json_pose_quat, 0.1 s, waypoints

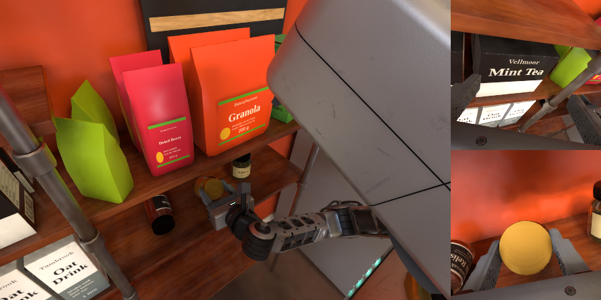R 477 -15 87, 98 -8 -20, -8 -100 0, 59. L 359 427 377, 79 -43 -44, -40 -90 17, 110. Camera 122 203 566, 63 -46 -63, -57 -82 2
{"right": {"position": [0.477, -0.015, 0.087], "rotation": [0.026, 0.773, -0.032, 0.633], "gripper": 0.059}, "left": {"position": [0.359, 0.427, 0.377], "rotation": [0.178, 0.838, -0.134, 0.498], "gripper": 0.110}}

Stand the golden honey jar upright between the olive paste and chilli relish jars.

{"right": {"position": [0.476, -0.015, 0.096], "rotation": [0.026, 0.766, -0.032, 0.642], "gripper": 0.055}, "left": {"position": [0.358, 0.427, 0.378]}}
